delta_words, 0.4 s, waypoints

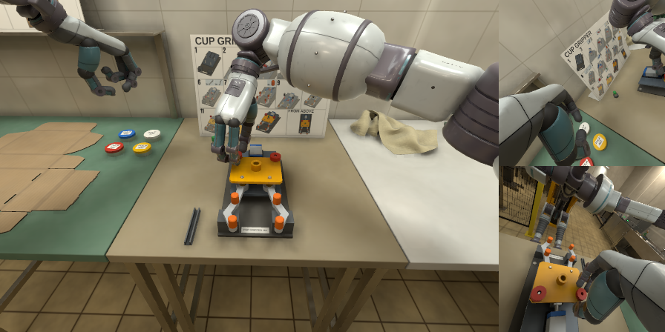R -28 298 459, -2 100 1, -48 0 -88, 31, tips 21 32 153, 34 84 155, 9 84 154. L -321 197 565, 0 100 0, -52 0 -85, 8, tips 24 -38 133, 26 -78 136, 8 -54 93. Base. Camera 391, 0 60 80, 100 0 0

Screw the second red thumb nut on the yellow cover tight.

R left 3 near 1 ccw 43 tipright 1 open 1t500500500 L right 1 tipaway 0 close 1t500501500i500500500m500500500 B500500500
